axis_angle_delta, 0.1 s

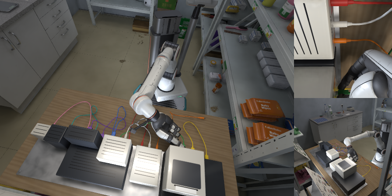R 709 -192 112, 83 55 -5, -22 24 -95, 0, tips 15 56 175, 23 84 178, 9 64 89, -14 61 79, -31 59 72. Base. Camera 854 -434 810, -54 18 -82, 24 97 5

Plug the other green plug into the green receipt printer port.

position: 0.0 0.0 0.0; rotation: -0.11 -0.99 -0.04 0.2; thumb: 0.1 -0.2 0.0; index: 0.0 0.1 0.0; middle: 0.0 0.0 0.0; ring: 0.0 0.0 0.0; little: 0.1 -0.1 0.1
base: 0.0 0.0 0.0
